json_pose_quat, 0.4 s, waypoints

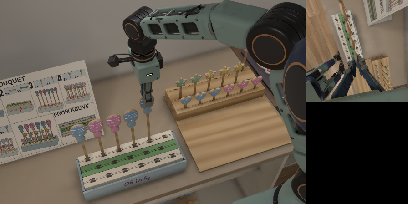R 460 277 301, 1 0 -100, 100 1 1, 8. Base. Camera -210 452 1095, 62 -18 -76, -32 -95 -3
{"arm": {"position": [0.460, 0.277, 0.301], "rotation": [0.004, 0.705, 0.709, 0.001], "gripper": 0.008}, "base": [0.000, 0.000, 0.000]}

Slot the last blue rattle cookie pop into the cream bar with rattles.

{"arm": {"position": [0.460, 0.277, 0.299], "rotation": [0.005, 0.705, 0.709, 0.000], "gripper": 0.007}, "base": [0.000, 0.000, -0.001]}
